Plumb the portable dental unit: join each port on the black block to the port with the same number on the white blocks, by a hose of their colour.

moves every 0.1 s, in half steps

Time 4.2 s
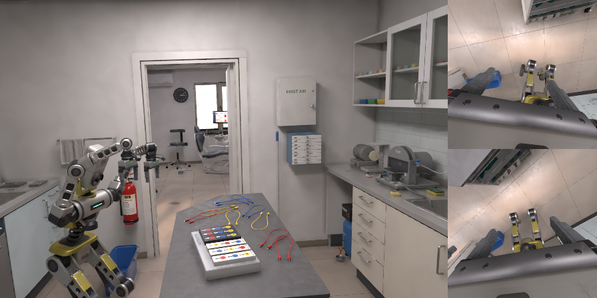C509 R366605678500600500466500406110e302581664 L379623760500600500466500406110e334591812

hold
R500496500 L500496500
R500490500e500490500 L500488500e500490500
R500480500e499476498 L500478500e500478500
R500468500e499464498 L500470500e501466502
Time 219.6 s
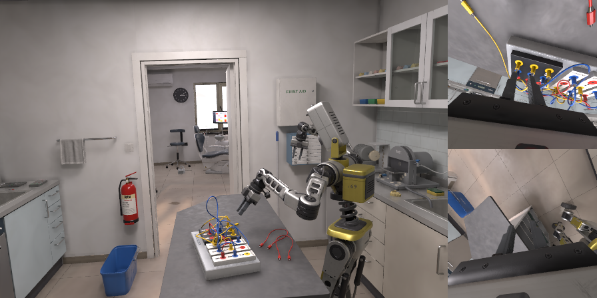C509 R617598772482597517593522472032e692572779 L514634621444583502517514402023e580609561

L519528608538508474503e457486519
L523520610536510475500e457484522
L524510611532512476500
L528500614528512477500
L534494612525514476500
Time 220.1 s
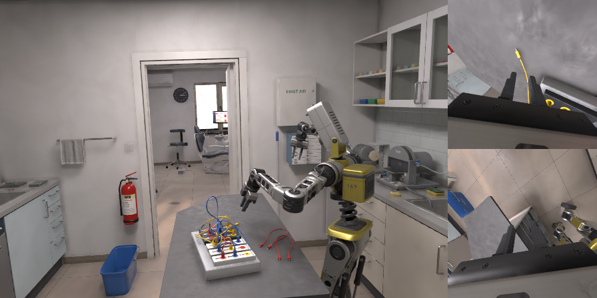C509 R617598772482597517593522472032e692572779 L520638652466588534515540410026e567602568

L539484611522518478500
L543474611518518480500
L550466606514518481500
L554460601508518483500
L556452595502518484500e452440576
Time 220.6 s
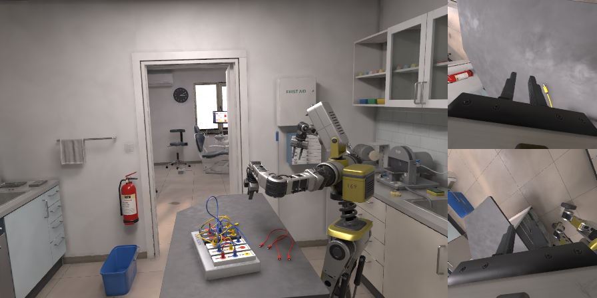C509 R617598772482597517593522472032e692572779 L533631681490586550509550414026e551590584

L560444585497516488503e459436583
L559434569486510493500e468430589
R500500500 L552428549476500497500
L527422518472482502500
L502424489470466506500
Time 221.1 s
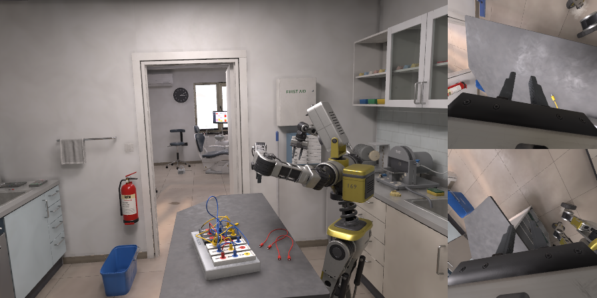C509 R617599772482597517593522472032e692572779 L546612697496594535511535407029e544571607

L488434472476462507500
L484448470484466508500e518458512
L484462477488474508500
L489474483492482506500
L494488492497490502500
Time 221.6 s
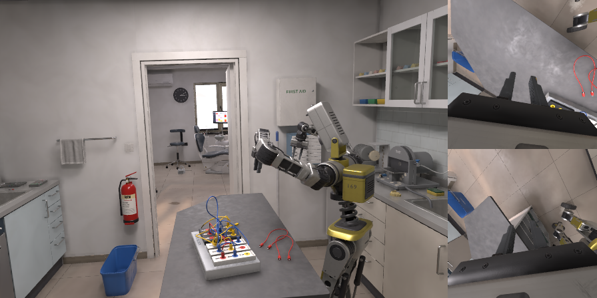C509 R617599772482597517593522472032e692572779 L543599691483597517535522409029e548561611

L498498497
hold
hold
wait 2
B500500501
B500500506
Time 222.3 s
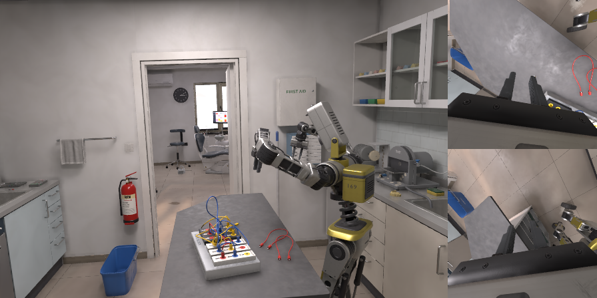C509 R617598772482597517593522472032e692572779 L543598690482597517536522410029e548561611

B500500513
B500500520
B500500526
L499500498 B500500532
R499500498 B500500538
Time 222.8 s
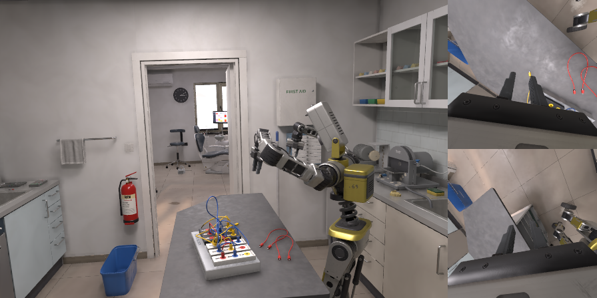C509 R608599768481597515595522480032e682572782 L541598681481597515544522413029e552561602

B500500544
B500500549
B500500554
B500500559
R497500499 B500500564
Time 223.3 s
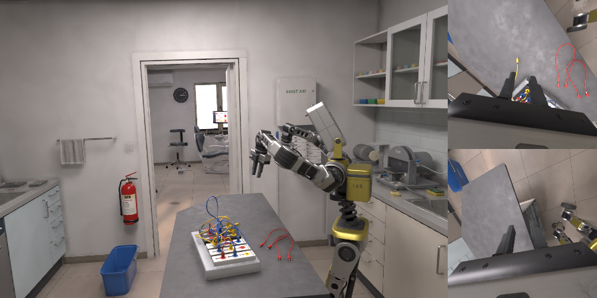C509 R590599758478597511597522497032e658572784 L539598660478597512558522422029e566561582

L501500497 B500500568
B500500572
B500500575
B500500577
B500500579
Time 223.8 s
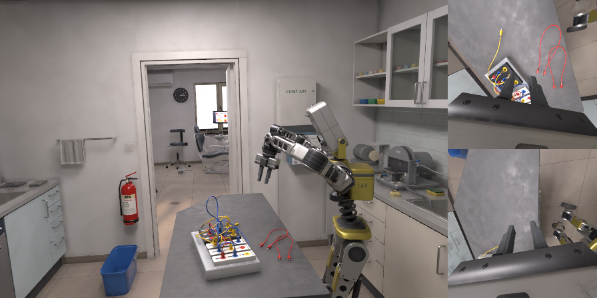C509 R563599733476597504594522526032e623572779 L545598624476597505579522443029e591561559

B500500581
B500500582
B500500583
B500500583
B500500582
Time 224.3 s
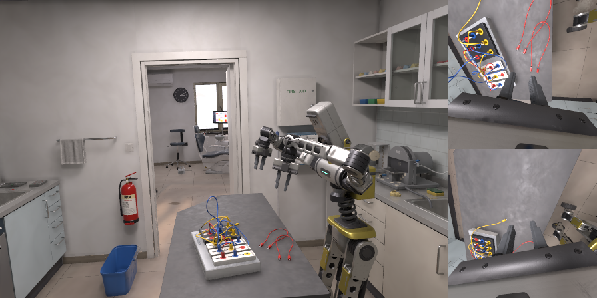C509 R545599699476597497581522554032e587572762 L562598590476597497593522471029e626561543

B501500581
B501500579
B500500577
B500500574
B500500572
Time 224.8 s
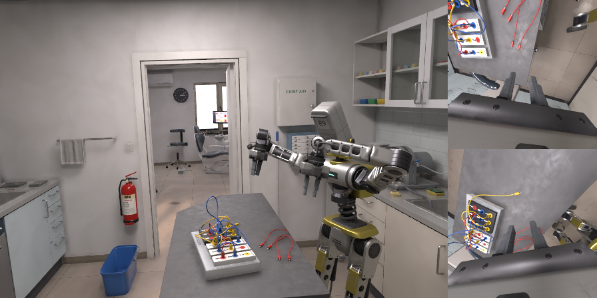C509 R538599664478597490561522576032e559572736 L587598564478597490597522500029e663561539

B500500568
B500500564
R501500502 B500500559
B500500555
L498500501 B500500550
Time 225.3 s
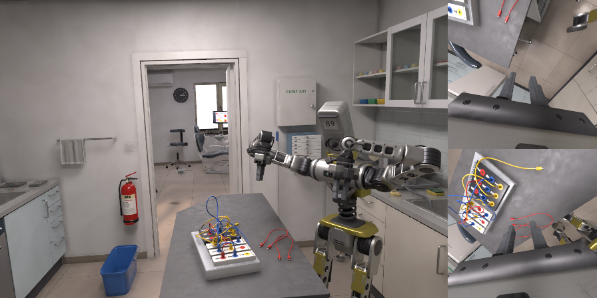C509 R541599635481597485541522589032e544572710 L612598550481597485595522524029e691561544

B500500544
B500500538
B500500532
R498500501 B500500526
B500500520
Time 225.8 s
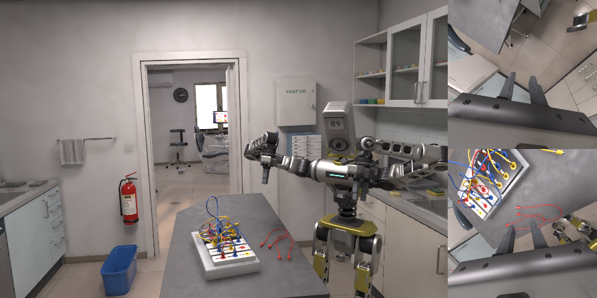C509 R546599619483597482528522594032e538572694 L628598545483597482590522537029e707561550

L498500501 B500500513
R499500503 B500500506
hold
hold
hold
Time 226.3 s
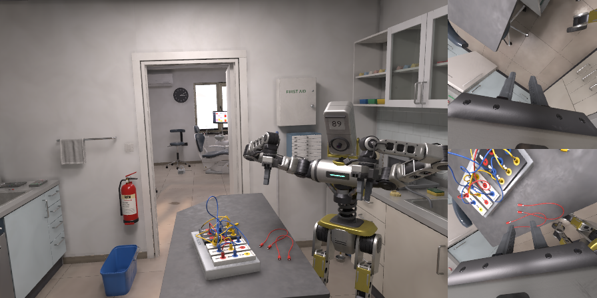C509 R546599617484597482526522594032e537572691 L630598544484597482589522539029e710561551

R498502501500502500500
R493510507501510494500
R485522517505522489500
R474532530506538484500
R468540538508550480500
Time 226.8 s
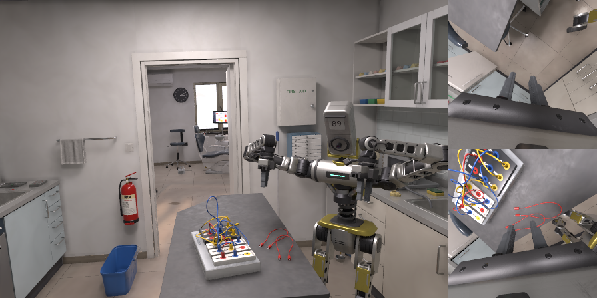C509 R543603620489598487543517589032e536574694 L630598544484597482589522539029e710561551

R466542542513556479500
R464540543515558480500
R464534543517558482500
R465532545520558484500
R467528544522560485500e501506512
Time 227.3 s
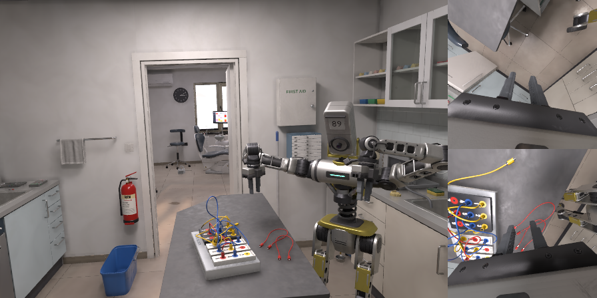C509 R533613632504600504585494553032e536580699 L630598544484597482589522539029e710561551

R467524544524560489500e501500509
R467522544528558491500e503490505
R467522544528558491500e506480501
R468526546530558494500e505478497
R468532546531556496500e501492494
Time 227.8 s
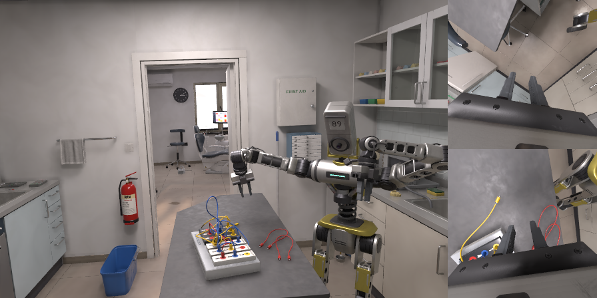C509 R524620645521595522598479495032e537577700 L630598544484597482589522539029e710561551

R467542544532552498500e497506492
R467552544532548500500
R470564542531544503500
R471576539528538505500
R473588535524532503500
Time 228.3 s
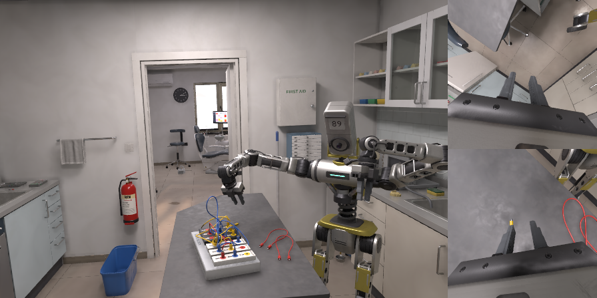C509 R516636657534587536584488448032e535581698 L630598544484597482589522539029e710561551

R475592531521528503500
R479584526518522505500
R485572520512514504500
R492554510507508503500
R496538505
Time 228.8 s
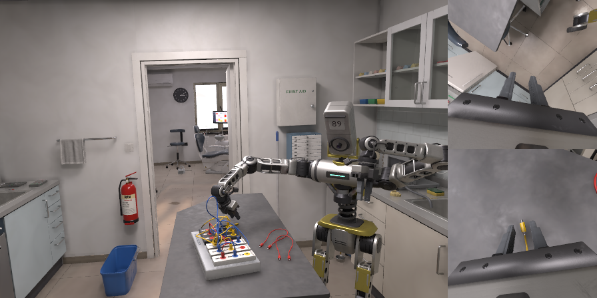C509 R511657663540582542573499432032e533590693 L630598544484597482589522539029e710561551

R498518501501502502500
hold
R500500500
hold
R500502500
R501510502500498500500
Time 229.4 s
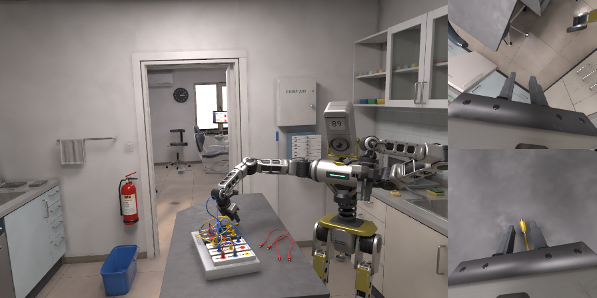C509 R511660663539582542573500431032e533591692 L630598544484597482589522539029e710561551

R501520502
R501526502500498500500
R500526500
R500518500
R500512500
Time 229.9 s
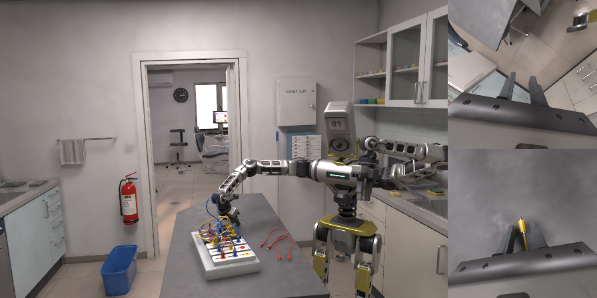C509 R511666664539582542573500432032e533593691 L630598544484597482589522539029e710561551

hold
hold
R500502500500500500468
hold
hold
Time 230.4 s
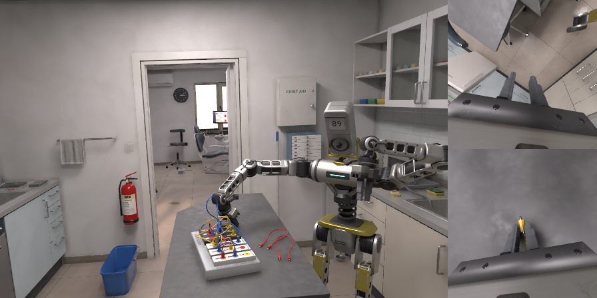C509 R511666664539582542573500432011e533594691 L630598544484597482589522539029e710561551

hold
hold
hold
R500478500
R501450497498500501500
R502420482495500503500
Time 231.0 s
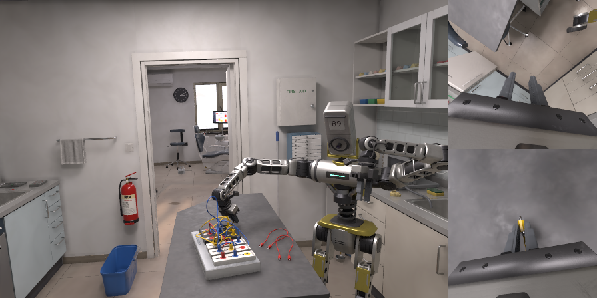C509 R511659663538583541573500432011e533592693 L630598544484597482589522539029e710561551

R503402464490500507500
R504398442486500512500
R505406425483500514500
R505414415478498517500e506454477
R505424410476498521500e507460478
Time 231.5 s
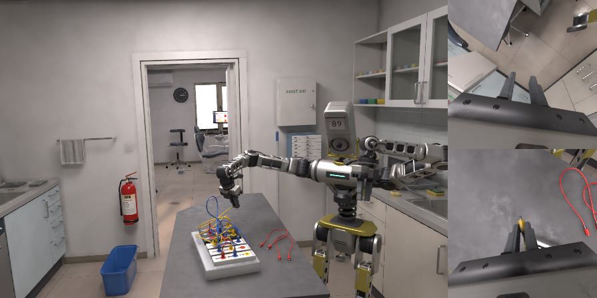C509 R512633644526593527574499433011e535580692 L630598544484597482589522539029e710561551

R507438403472500523500e507468478
R506452397469500526500
R506466395464500529500
R506478395461500531500
R506488397459498535500
